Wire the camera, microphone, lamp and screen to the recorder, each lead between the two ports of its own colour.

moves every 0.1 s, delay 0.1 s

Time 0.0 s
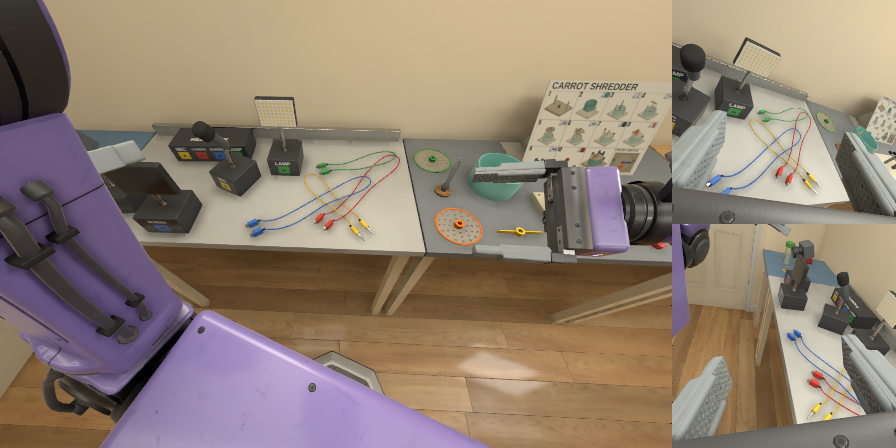C554 R549564300408529525512460591094e631555209 L418563328548525584584459464094e463506273

hold
R500498500 L500498500
R500492500e500492500 L500492500e500492500
R500483500e500483500 L500483500e500483500
R500474500e500475500 L500474500e500475499
R500468499e499471500 L500468499e502473496
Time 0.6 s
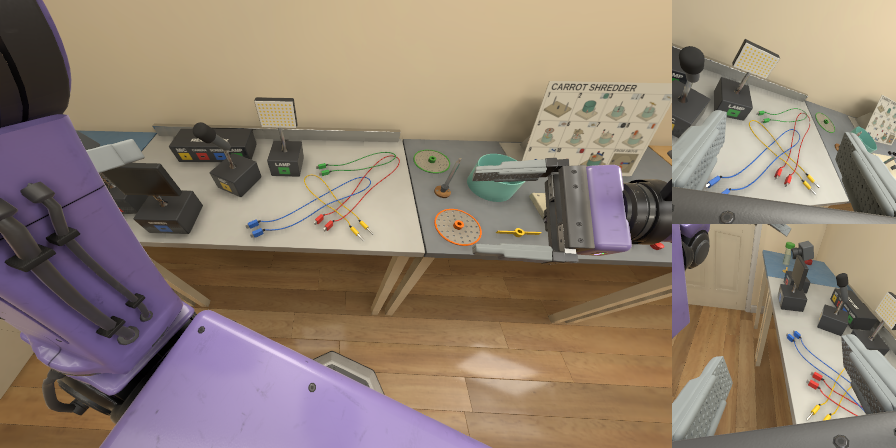C554 R549564300408529525512460591094e631555209 L418562328548525584584460464094e463506273

R500469500e500472500 L500469499e502473497
R500470500e500472500 L500470500e501473498
R500472500e500473500 L500472500e500473500
R500473500e500473500 L500473501e500473500
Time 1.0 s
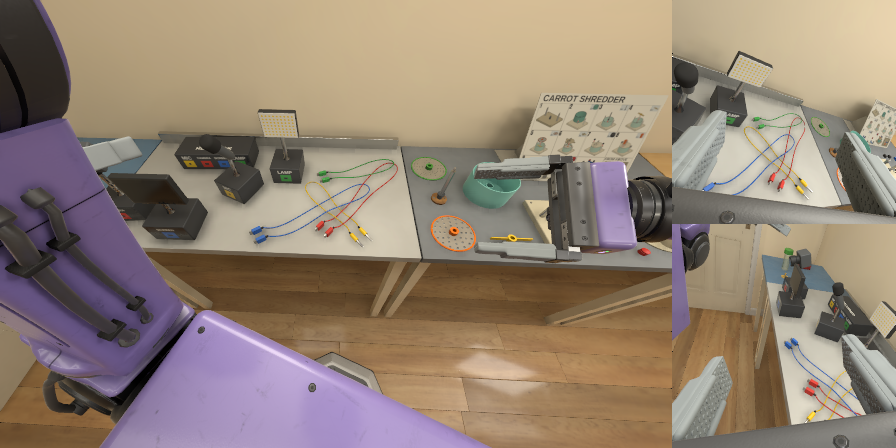C554 R549562300408529525512460591094e631555209 L418561328548525584584460464094e464506272

R499474500e500473500 L500474500e499473501
R500474500e500473500 L500474500e499473501
R500476500e500474500 L500477499e498473503
R500482500e501478500 L500482500e497476505
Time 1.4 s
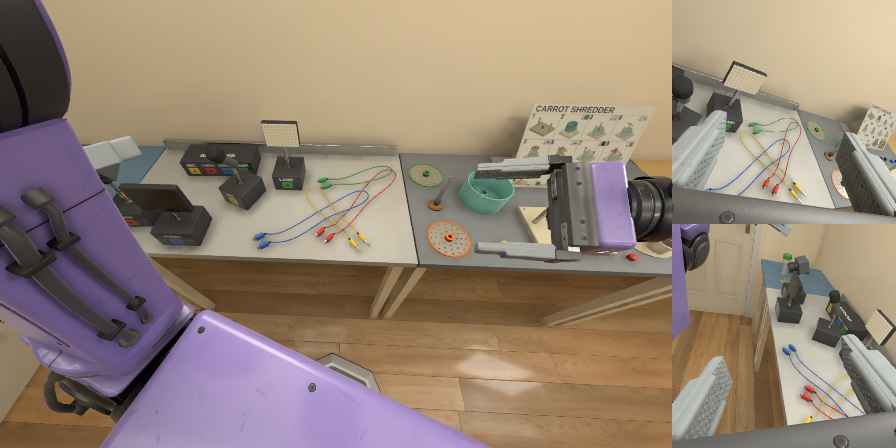C554 R549563300408529525512460591094e631555209 L418561328548525584584460464094e464506272

hold
hold
hold
hold
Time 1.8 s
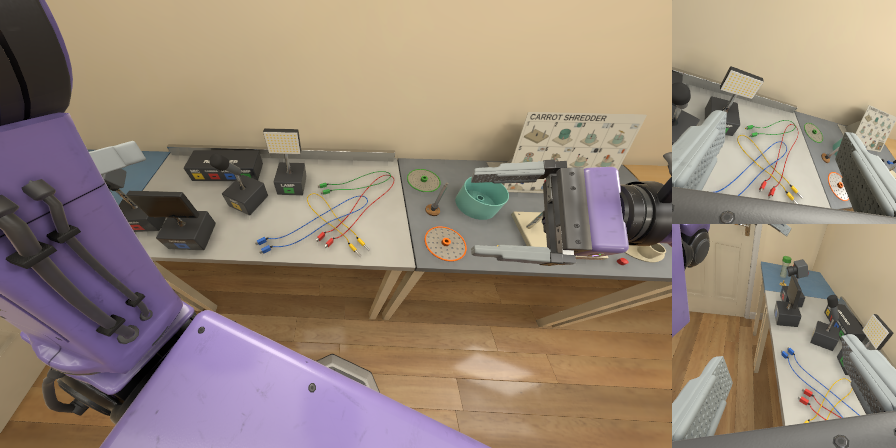C554 R549564300408529525512460591094e631555209 L418563328548525584584459464094e463506274

hold
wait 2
L500502501499500499500
L501505503498500498500
L502510506496501496500
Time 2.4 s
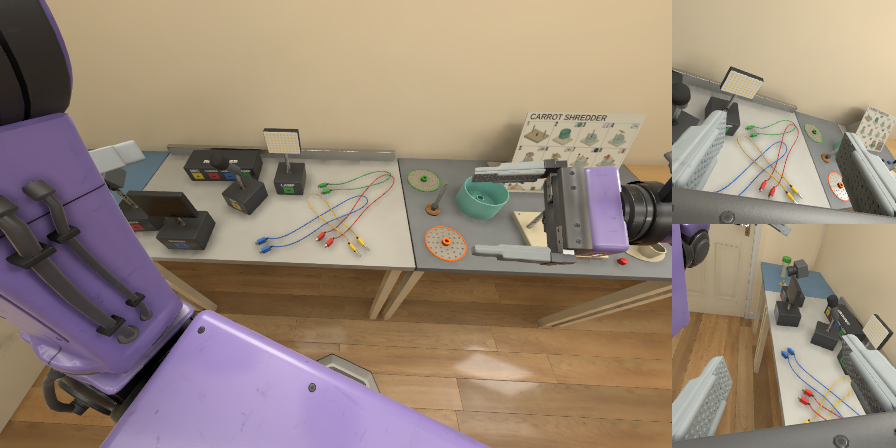C554 R549564300408529525512460591094e631555209 L418563328548525584584459465094e463506274

L504515510494501494500e491499505
L507521513491501492500e488499506
L509527516489501490500e486500508
L513533518487502488500e484500511
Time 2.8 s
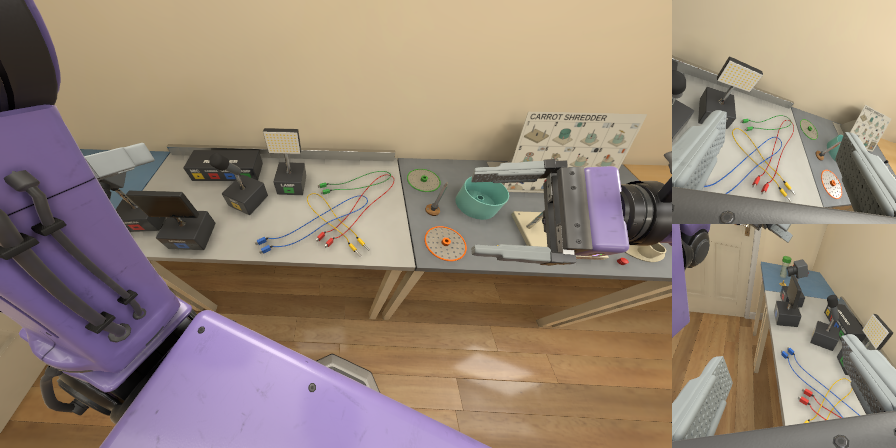C554 R549564300408529525512460591094e631555209 L419567331550527582581452466094e460506275

L517538519485502487500e480501514
L523543520482503486500e478502515
L529547519480504485500e476503517
L536551518479505484500e473505518
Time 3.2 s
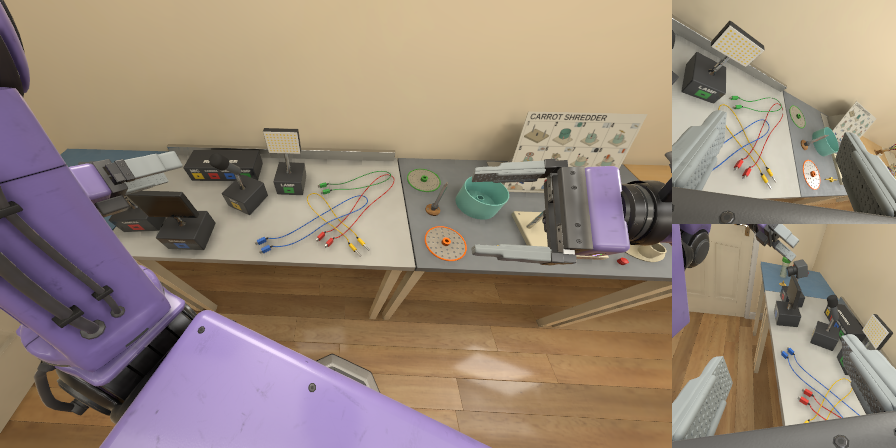C554 R549564300408529525512460591094e631555209 L424580338557532576572435474094e454506280

L544553515478505484500e471506519
L552553512477506484500e470508519
L561551508476508485500e469509519
L569547503476510485500e467512519
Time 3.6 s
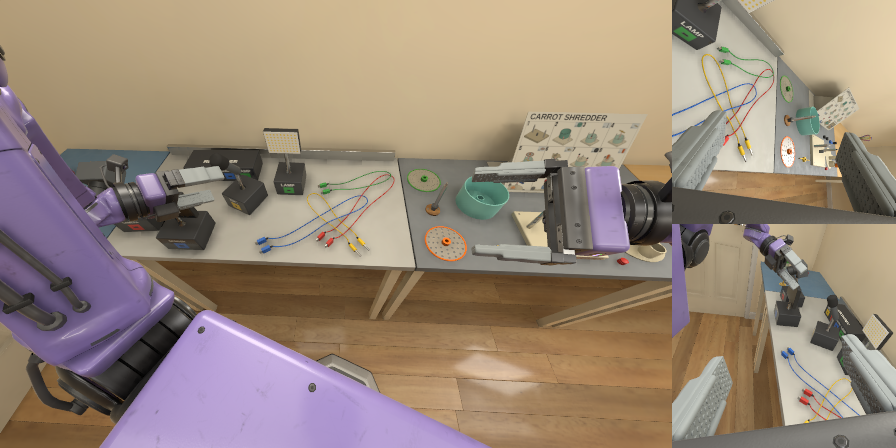C554 R549564300408529525512460591094e631555209 L438597344568538563556418488094e444508286

L577541499477511486500e466514518
L584533494478513486500e465517518
L589522489480514487500e464519517
L591510485483515488500e464521516
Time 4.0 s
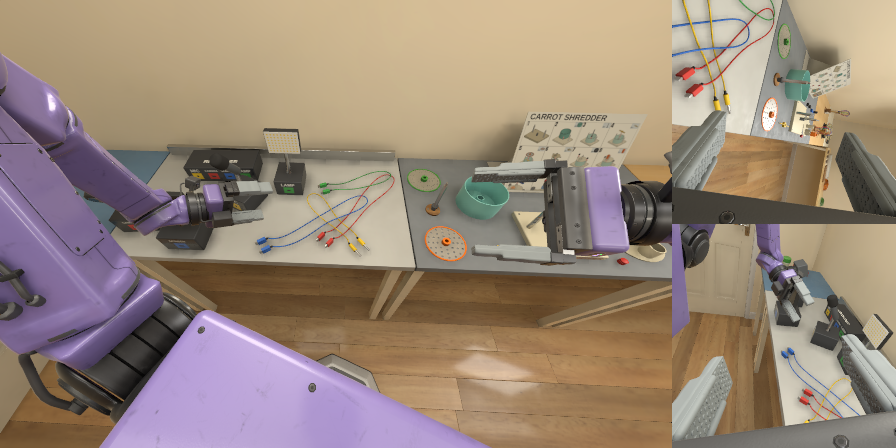C554 R549564300408529525512460591094e631555209 L467613344583538540539408508094e429515294

L592498481487515491500e463523514
L589488480493515493500e463525513
L584480479500515497500e463529512
L574476480508515501500e464532512
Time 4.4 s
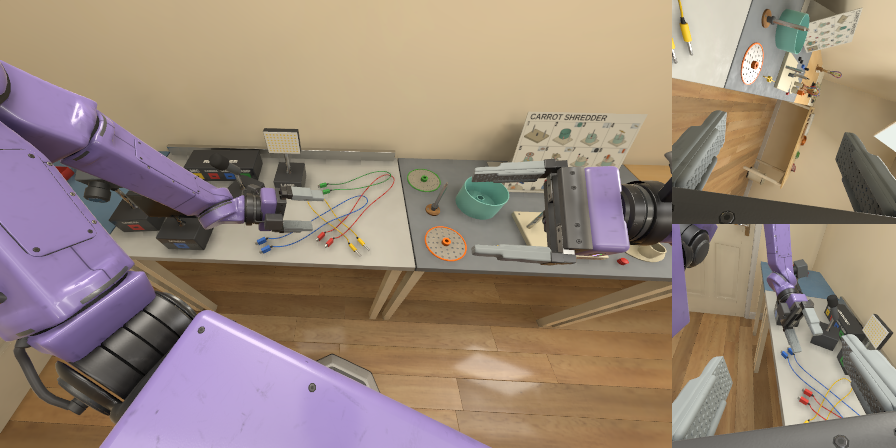C554 R549564300408529525512460591094e631555209 L494614339592534521531406516094e420521298

L562478482514514505500e466535513
L547485486519513509500e472538515
L532496493521511513500e476540516
L519508503522508516500e481540517
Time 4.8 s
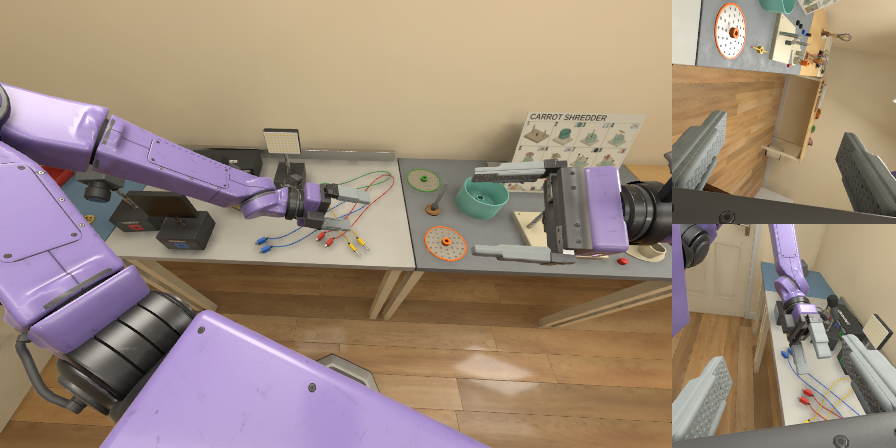C554 R549564300408529525512460591094e631555209 L517607333593536510536407499094e408532303

L508516515521502517500
R500500500 L501520526520497515500e490537517
L495519534518492512500e492534514
L492515540518489509500e492532511
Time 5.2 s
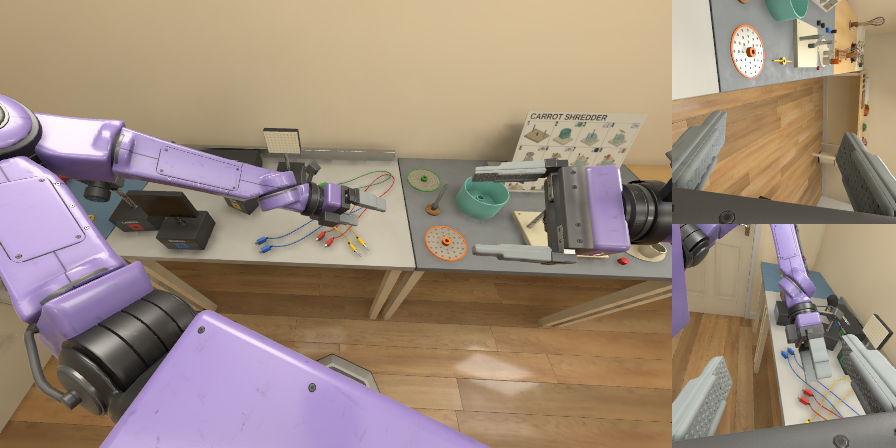C554 R549564300408529525512460591094e631555209 L522611336585550515552419474094e403545309

L489510544517486506500e493531508
L487504547517484504500e493529506
L485498549517483501500e493527504
L483493548517482499500e492524502
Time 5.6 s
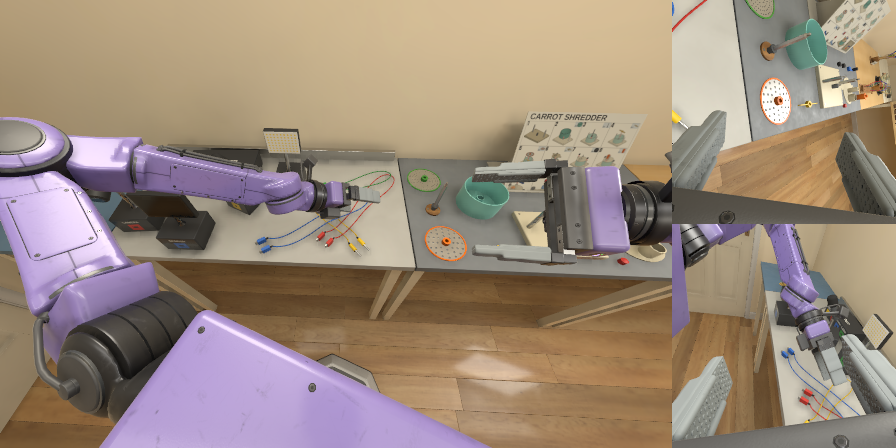C554 R549564300408529525512460591094e631555209 L519615350577552538563430468094e401555312

L480489547517481498500e493523501
L478485543516481496500e492521499
L477483539516482496500e494519499
L476482535515484495500e493517497
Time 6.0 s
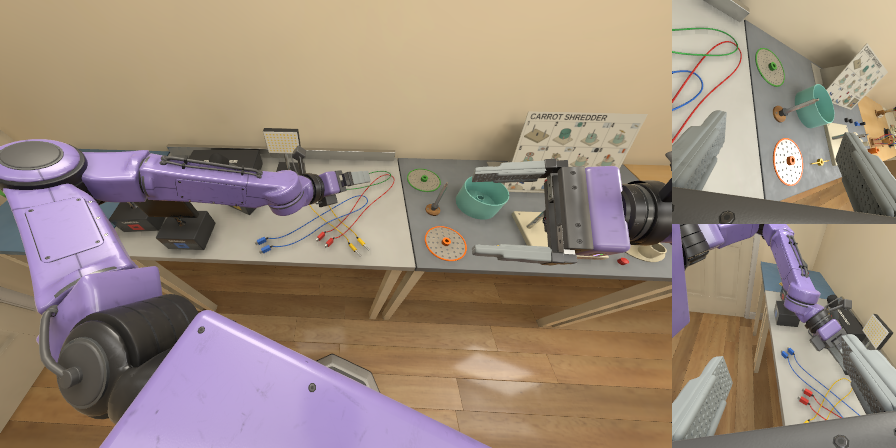C554 R549564300408529525512460591094e631555209 L513612366567541562569435469094e399563312

L476482531514485495500e494515497
L477483527512487494500e494513496
L480484522510488494500e497510498
L482486517509490495500e495507497
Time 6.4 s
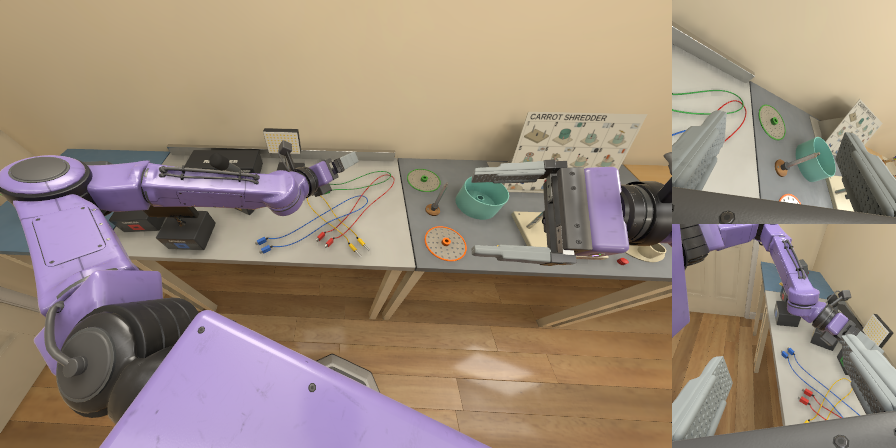C554 R549564300408529525512460591094e631555209 L504605378555524580571435471094e396569311

L485487513508492496500e497506498
L488491510506494497500e497504498
L492493507504496498500e499503499
Le498501499
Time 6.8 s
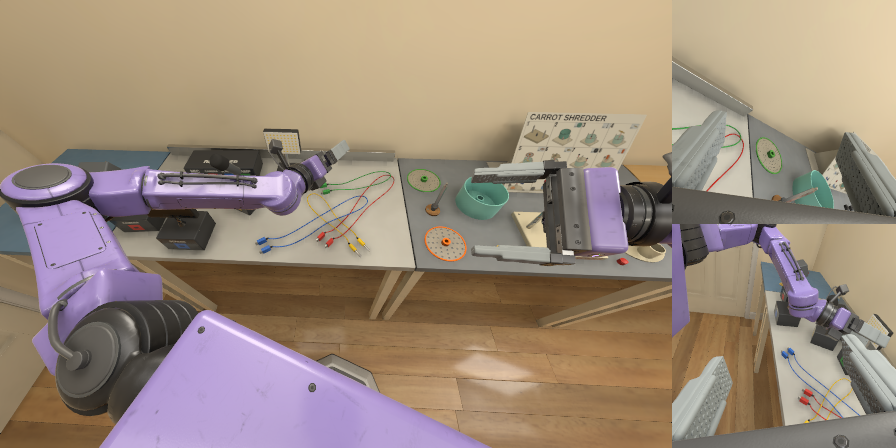C554 R549565300408529525512460591094e631555209 L499602383549515586570435472094e395571310

L498498501
hold
hold
L500500500
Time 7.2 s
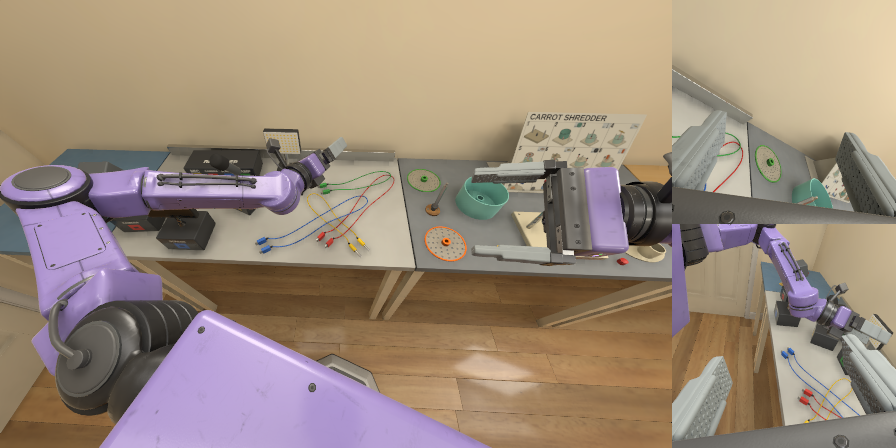C554 R549564300408529525512460591094e631555209 L498601384547513587570434472094e395572310

hold
B501500503
B505500511
B510500523
L499501501 B516501537
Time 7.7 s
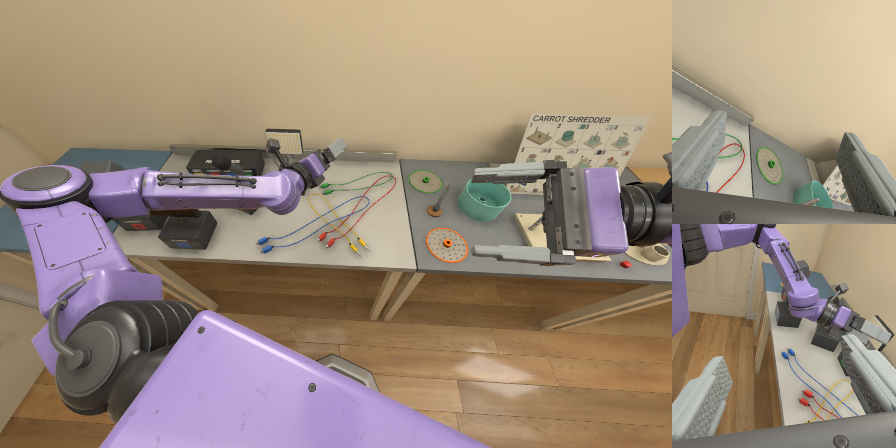C554 R549564300408529525512460591094e631555208 L498601384547513587570435472094e395572311

R499501504 B521501549
L498502503 B526501559
L498501502 B530502566
L498500501500499500500 B533502575
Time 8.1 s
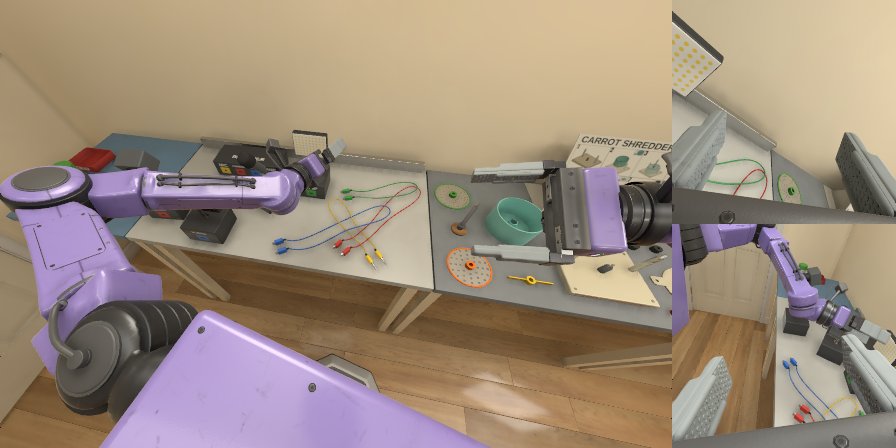C554 R549564300408529525512460591094e631555209 L497601384547513587570435472094e394572310

B534503579
B535503581
R498500500 B536503582
B536503580
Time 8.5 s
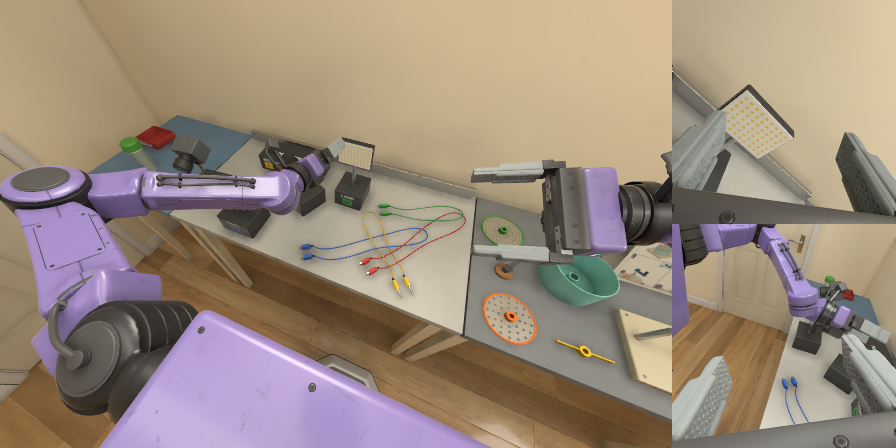C554 R549565300408529525512460591094e630555204 L497601384546513588570435472094e396572311

B535503578
B532502573
B529502565
B525502556
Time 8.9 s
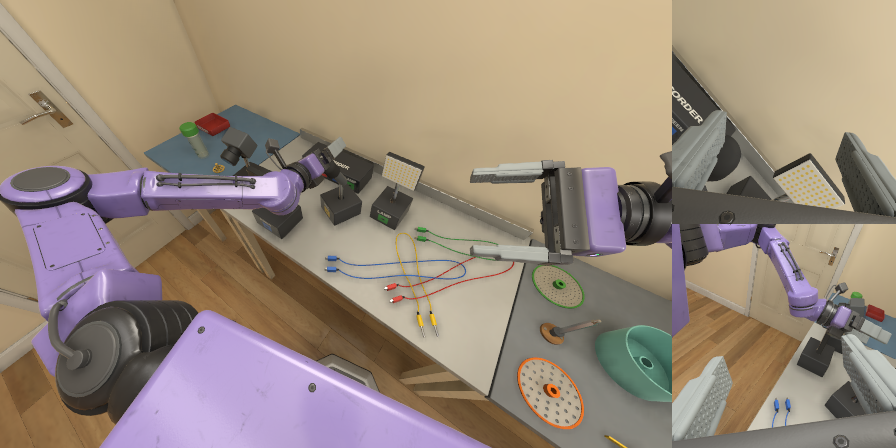C554 R548565300408529525512460591094e631555209 L497601383547513588570435472094e394572309

R500499498 L500499498 B520501547
B515501534
R501499498 L502499498 B510501522
R501499497
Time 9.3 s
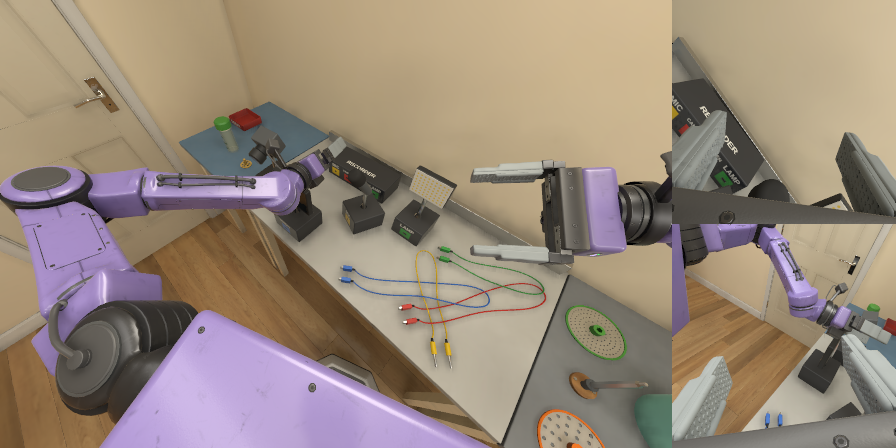C554 R549565300408529525512460591094e631555207 L497601383547513588570434472094e395572310

L502499498
hold
hold
R500500500 L500500501500501500500
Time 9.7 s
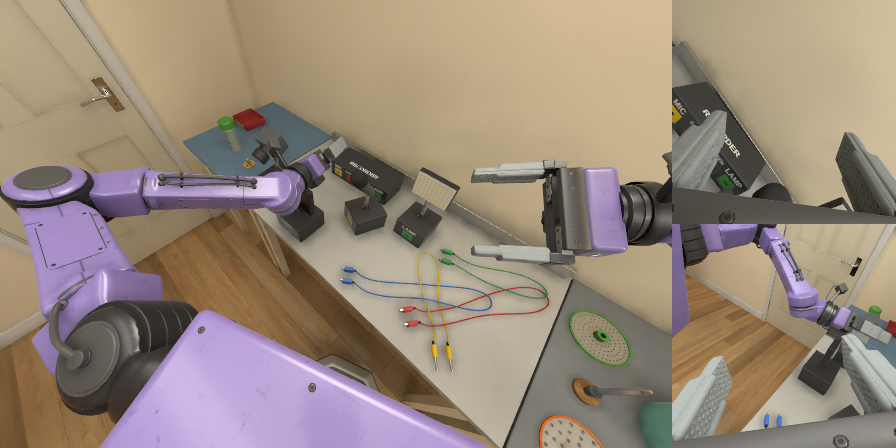C554 R549564300408529525512460591094e631555209 L498601384547513588570435472094e395572311

hold
hold
hold
hold
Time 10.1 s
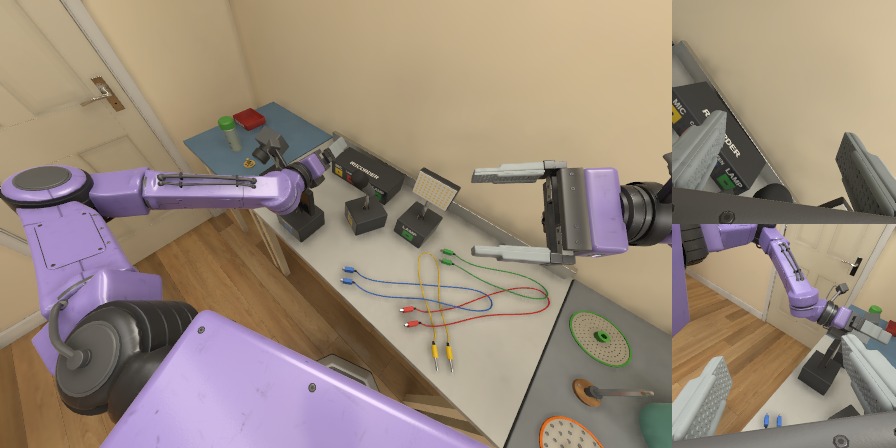C554 R549564300408529525512460591094e631555209 L498601384547513587570435472094e395572310

R504511504498501497460 L504500497500500500460 B500500500
R509525509495501494460 L508501496500500500460
R515541516491502489460 L513501493500500500460
R519551519489503487476 L516501492500500500465
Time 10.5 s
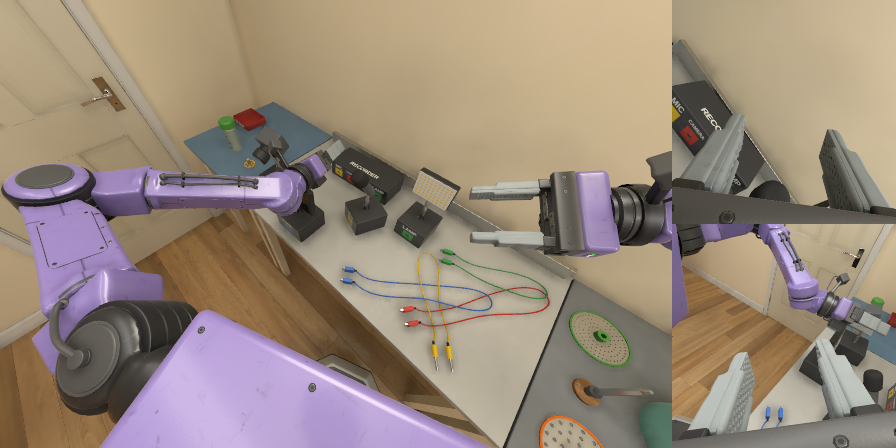C554 R551569302409534525511462592054e631555210 L499601383547513587570435472054e396571311

R523559522488504485500 L520501490
R524563522488505484500 L521501489
R525564522487506483500e494488528 L524501487
R525564521488506482500 L526501486
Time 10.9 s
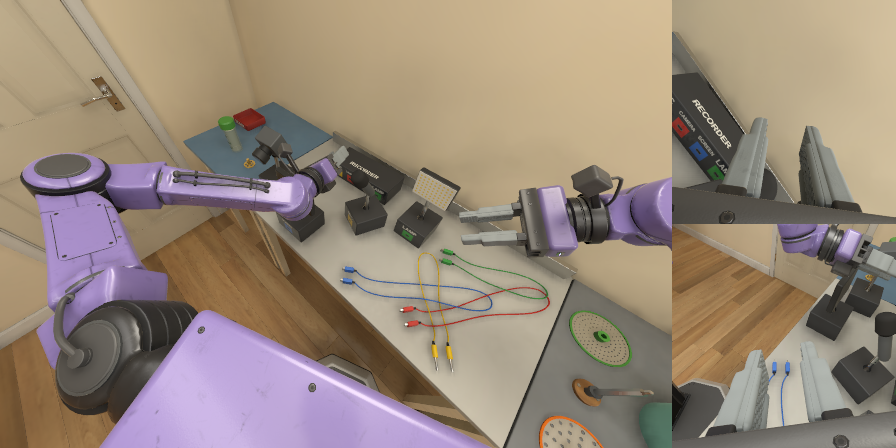C554 R559592310419554522510475596030e629550219 L507602379547513587570435472030e402569317

R525564521488506482500 L527501485
R525564521489507482500 L528501485
R526564521489507482500 L528501485
R526563521489508482500e485493541 L528501486
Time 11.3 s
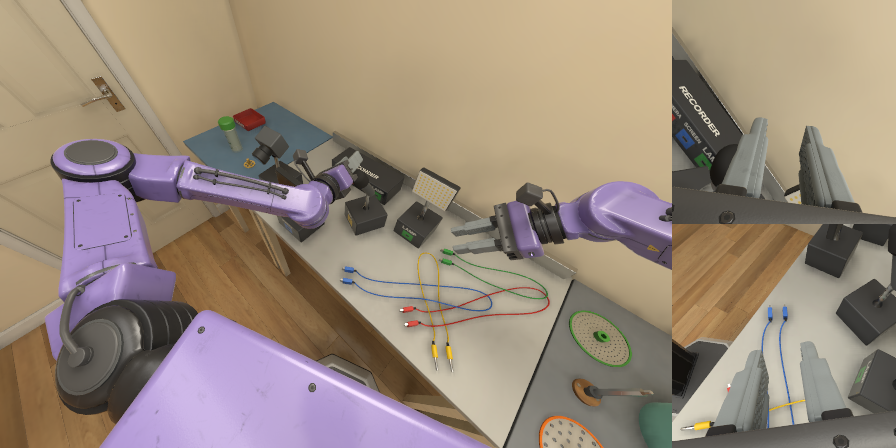C554 R566611316432570519512485598030e627547228 L515602375547513587570434472030e408568321

R527563521490508482500 L528501486
R527563521490508482500 L528501486
R527562523491509482500 L528501485
R527561524491509482500 L527501485
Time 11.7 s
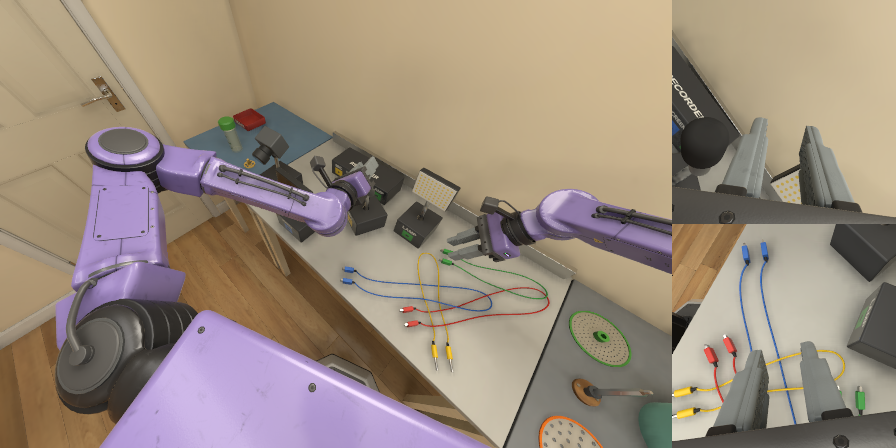C554 R575633323449585514519495598030e621545242 L525603370547513587570434472030e419566326

R527560525492509482500e472513549 L527501485
R527558527492509482500e470520549 L527502485
R527556528493509482500e468525547 L526502486
R526553528494509483500e467528544 L525501486
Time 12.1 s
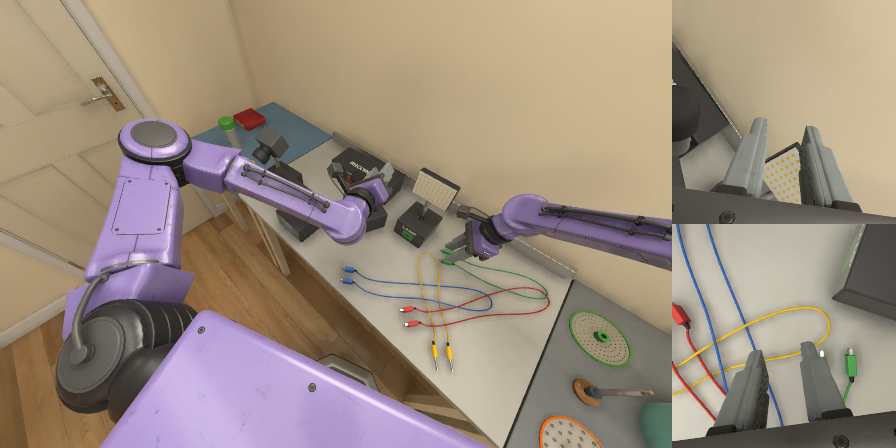C554 R586655333471595508529501596030e609551263 L535603364547513587570434472030e432565331

R519548523496507487500e473531535 L522500488
R511540516498504492500 L520500489
R505526509 L513500492
R502513504 L507500496
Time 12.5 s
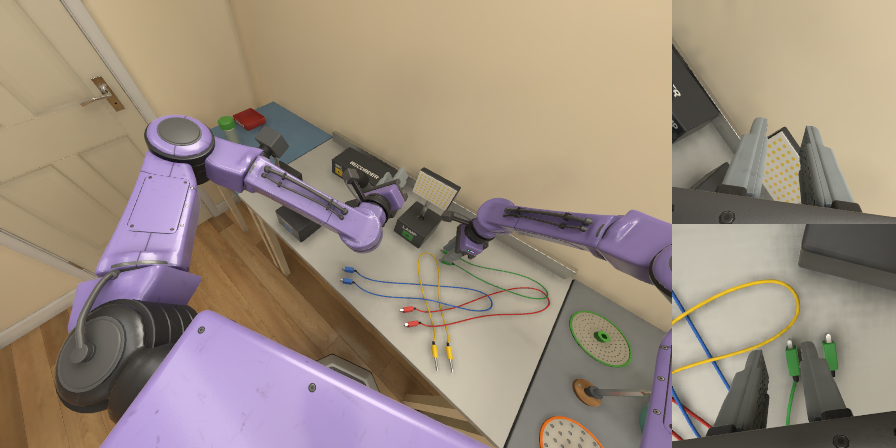C554 R591669339483598505535501594030e603559271 L541603361547513587570434472030e439564331

hold
hold
hold
hold
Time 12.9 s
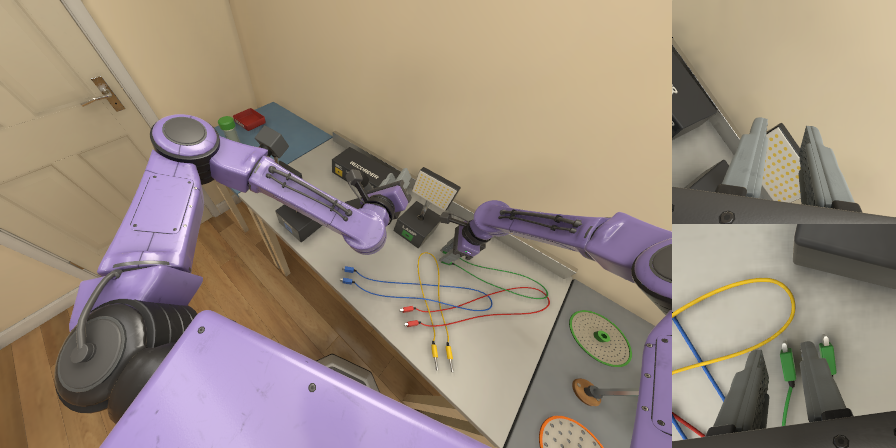C554 R591670340483598506535500594030e602562273 L542603360547513587570434472030e441564332

R498513500500501500500
R496524501
R495528500
R497521501
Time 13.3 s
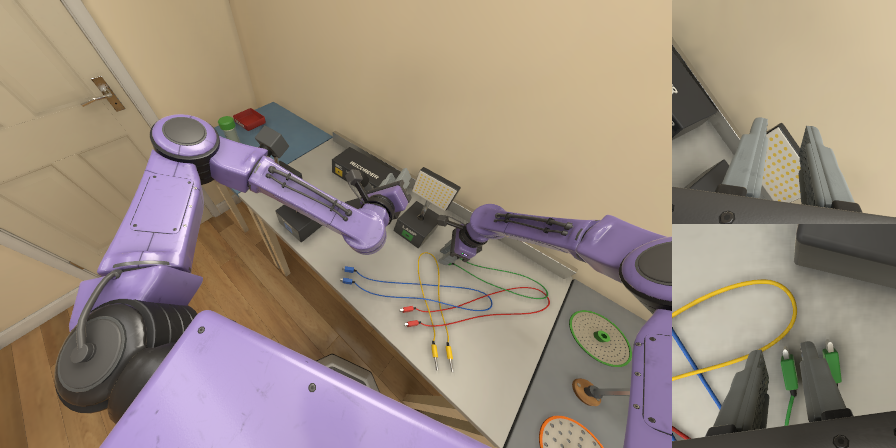C554 R590675340483598506536500593030e601564274 L542603360547513587570434472030e441564332

R498511501
R499505500
hold
R500500499500500500470
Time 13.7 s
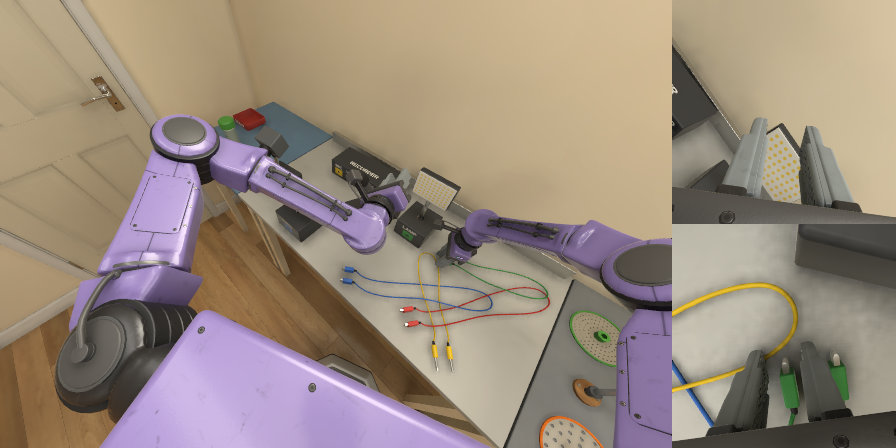C554 R589679340483598506536500593030e600568275 L542603360547513587570434472030e441564332

hold
hold
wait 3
R500488500501501500500 L501500497
R498476501501503502500 L502501494
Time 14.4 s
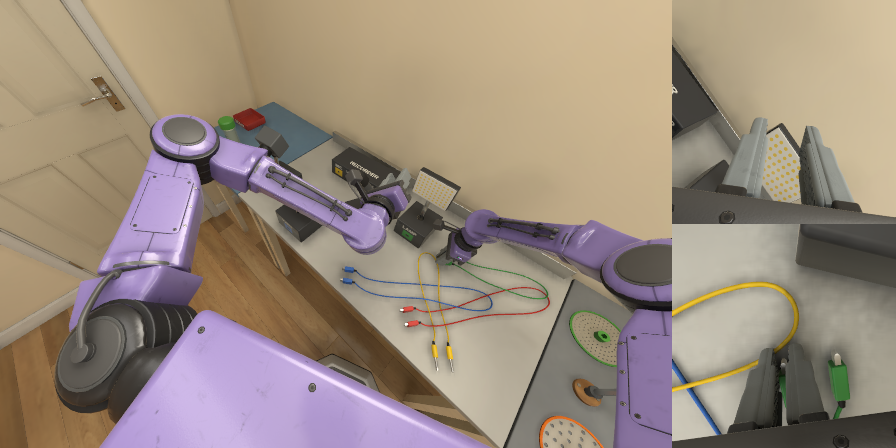C554 R590679340483598506536500593011e600568275 L542603360547513587570434472030e441564332

R492463502502508506500 L503502490
R484457501503512511500e514471483 L503502488
R478453502504516514500e517472480 L504503487
R475452502503517515500e516474479 L505502486
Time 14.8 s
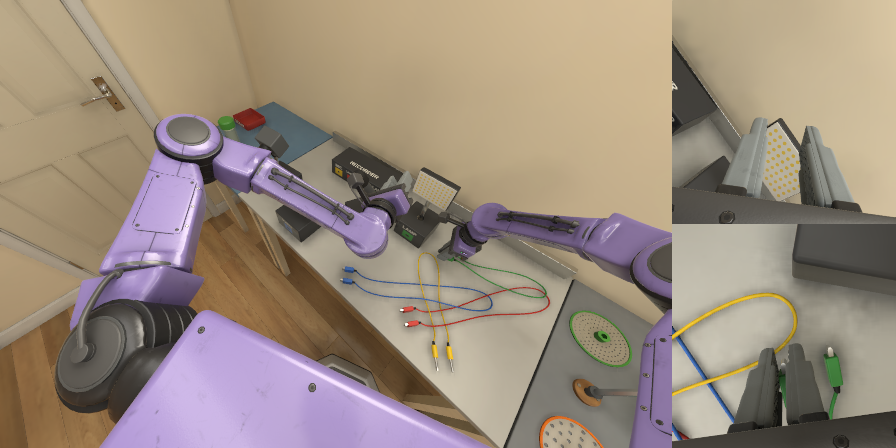C554 R587670341479597510543500590011e602561272 L543604358547513587570434472030e443564332

R474452504502517516500 L505503484
R475453506502516516500 L505502483
R475452509502516517500 L506501481
R476453510501516517500 L506501479
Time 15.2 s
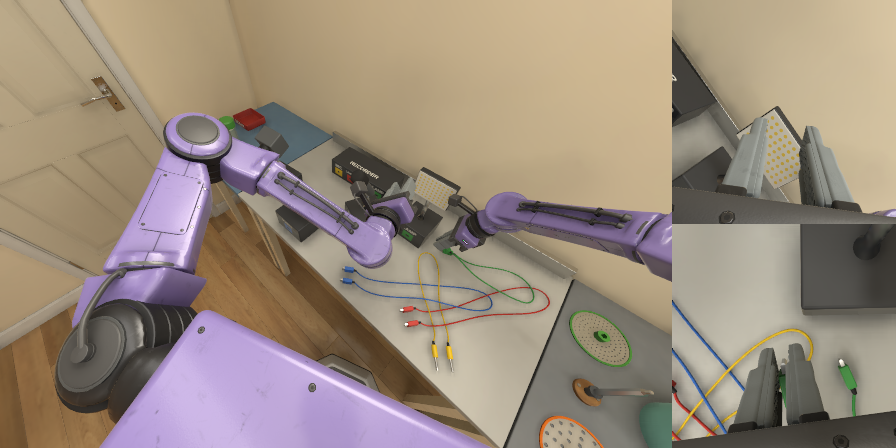C554 R579653342465592519559507580011e607552265 L545605353547513587570434472030e447564332

R476452511500516517500 L507500478
R476453512500515517500 L506500478
R476452513500515518500e508493488 L506500480
R476453514499514518500e508495488 L506501481
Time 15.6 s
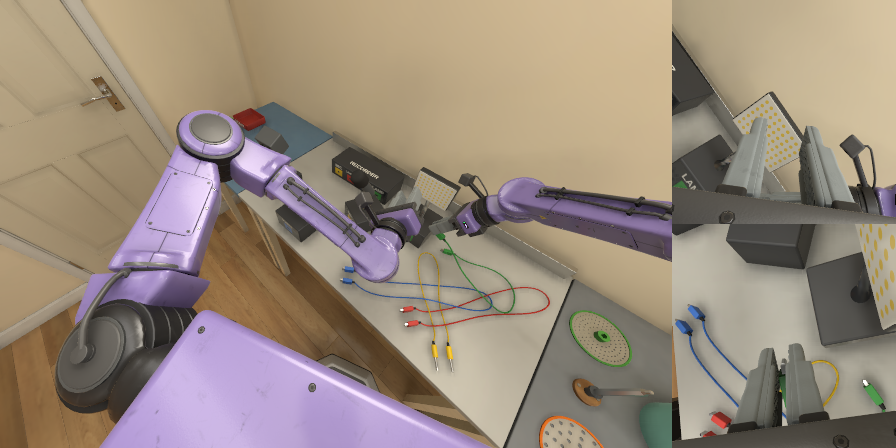C554 R570635346450582528572521566011e610546260 L547605345547513587570434472030e454562332

R476452513498514519500 L505501482
R477453513498513519500 L505501484
R476452513498513520500 L505501490
R476452513498512519500 L505501497
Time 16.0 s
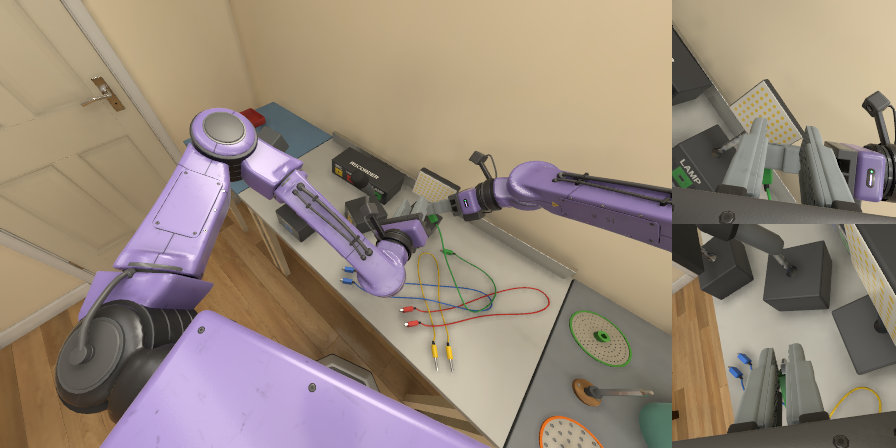C554 R562621350440572535575536555011e611544257 L549605339547513587570434472030e458561331

R477455512497511518500 L506501504
R480461510497509516500 L505501508
R486474506498506512500 L504501507
hold
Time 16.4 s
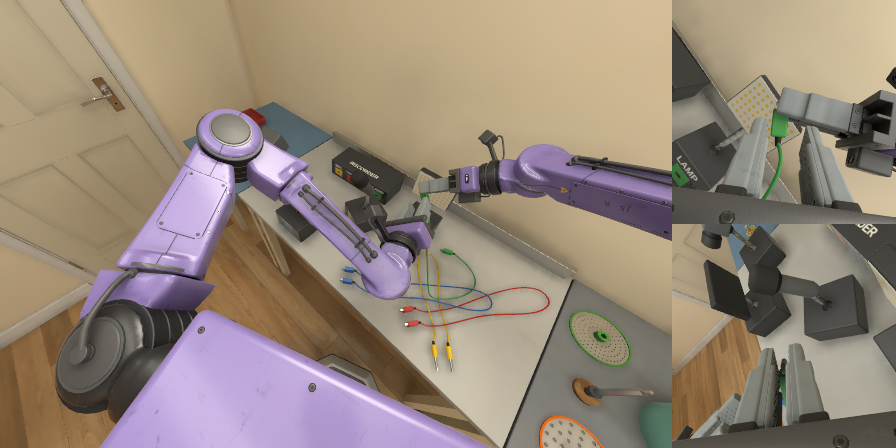C554 R555606354431560542573553543011e611543255 L551606340547513587570434472030e460562331

hold
hold
R500500500
hold
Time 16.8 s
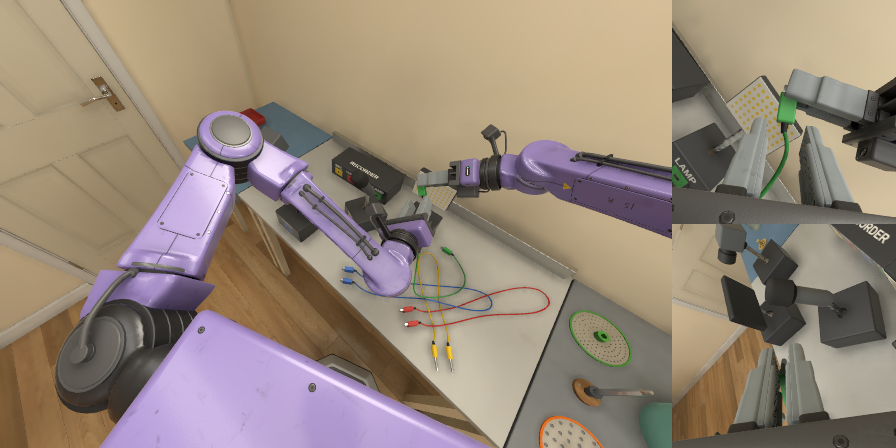C554 R553602355429556543570558541011e612543255 L551606340547513587570434472030e460562331

hold
L506501511502499500500
L512502520503498500500
L513503523
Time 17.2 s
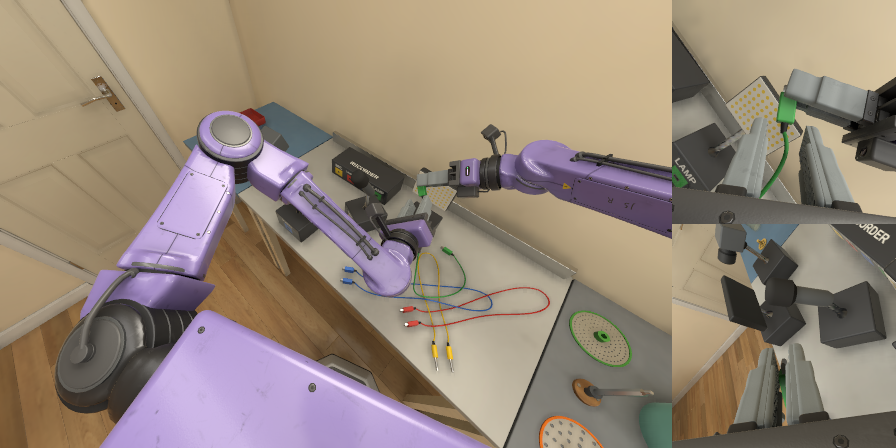C554 R553602355429556543570558541011e612543255 L552606341547513587570435472030e460562331

L510503518
L505502510
hold
hold
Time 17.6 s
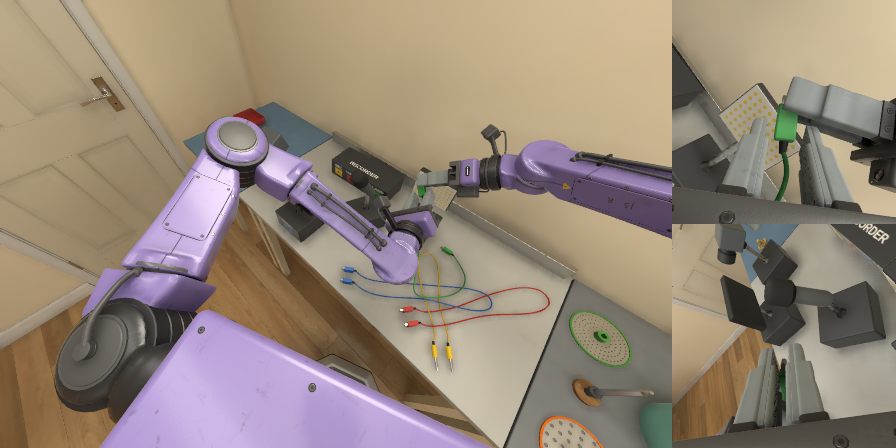C554 R553603355429556543570558541011e612543255 L555607348546511588571435471030e461565331

L500499499500500500470
hold
L500500500
hold
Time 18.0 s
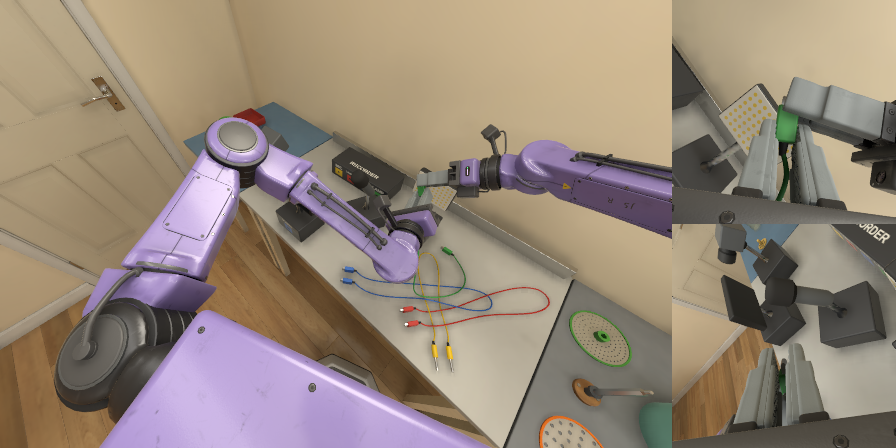C554 R553602355429556543570558541011e612543255 L556607348546511588571435472016e461565331

hold
hold
R500500500500500500515
hold
hold
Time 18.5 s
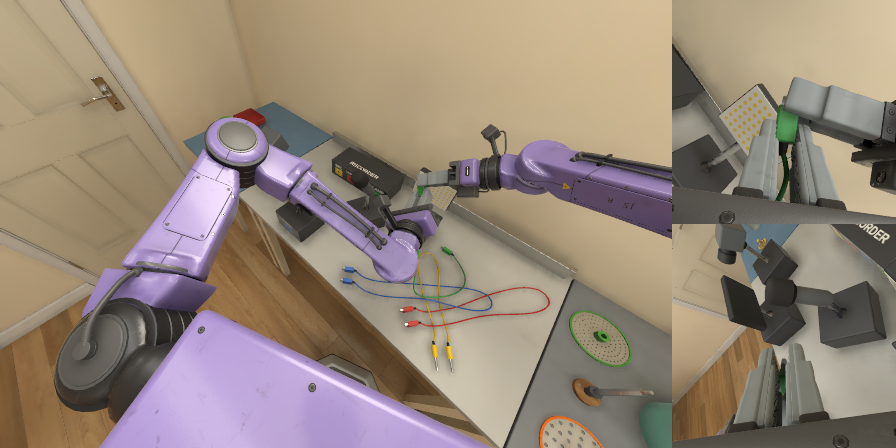C554 R553602355429556543570558541026e612543255 L556607348546511588571435471016e461565331

hold
R504497497 L498501501
R511491493 L495503503
R517489491 L494511504499501503500
R517493492 L496522504497503510500
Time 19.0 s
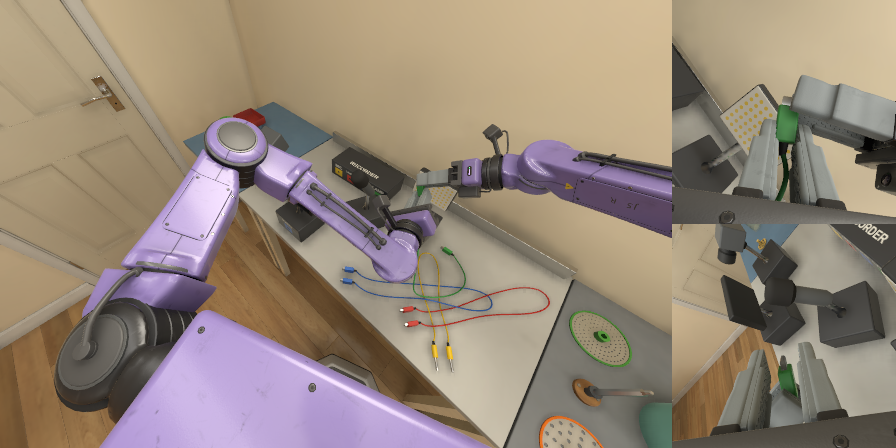C554 R554602354429556543571558541026e612542254 L555607348546511588571435471016e461565331

R516508497501500498474 L498532503496505516500
R514524504503500494500e505511503 L500538503495507520500
R514538510506501490500 L500541503495508521500
R513545513509501486500 L500542504494509521500
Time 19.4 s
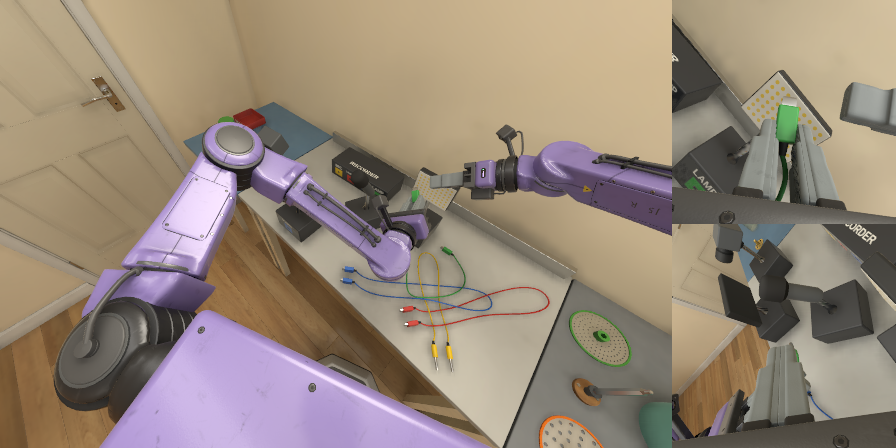C554 R560603353430557544572556542000e615543252 L554616350547521586578445470016e458568332

R514548512510502483500 L500542503494510520500
R514548511510502482500 L500541502494511520500
R514548510509502482500 L500542501494511520500
R514548510509501481500 L499541502495512520500
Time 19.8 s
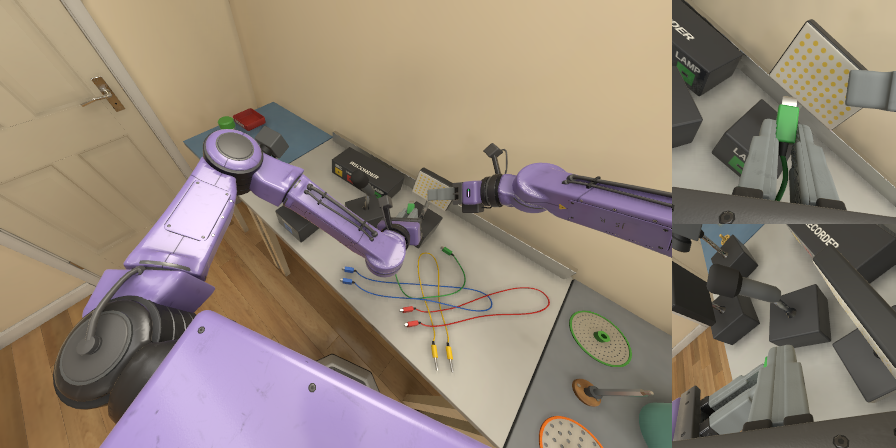C554 R565618357442563551581538546000e614547255 L554631351549538578586463464016e456572332

R514548510508501481500 L500542502495513519500
R514548510508501481500 L500541502494514519500
R513548508507501481500 L500541502494514518500
R513548507507501481500 L499540502494515518500
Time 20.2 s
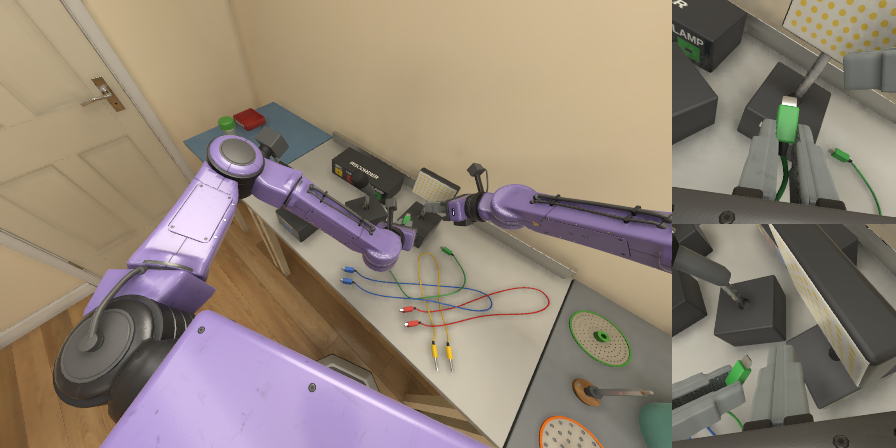C554 R569635360457569558587515547000e611551261 L554645352549554568586481453016e456574333

R512545505506500481500 L500541502494515517500
R510542504505500483500 L501540502494516516500
R508535502504500486500 L503538503495515514500
R505529501503501491500 L505536504496513512500
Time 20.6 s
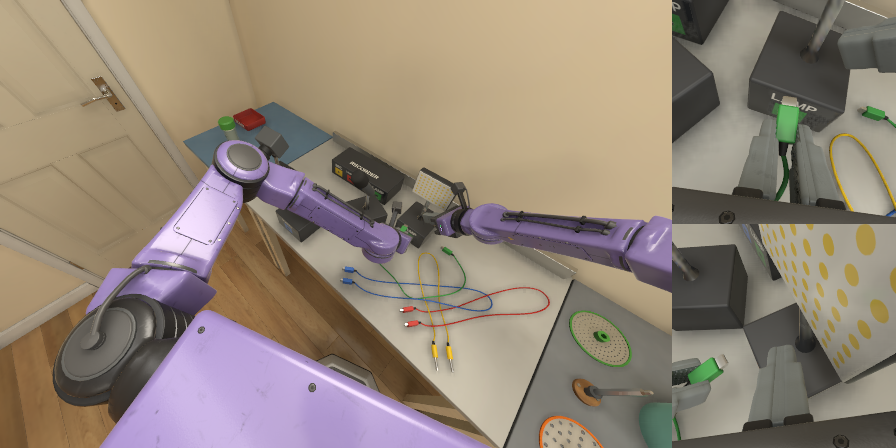C554 R574651363472572564588492548000e606555268 L554659352547569555579494439016e458577332

R502521500 L506527504497509508500
R500514499 L504516502
R500508499500500499500
R500505500
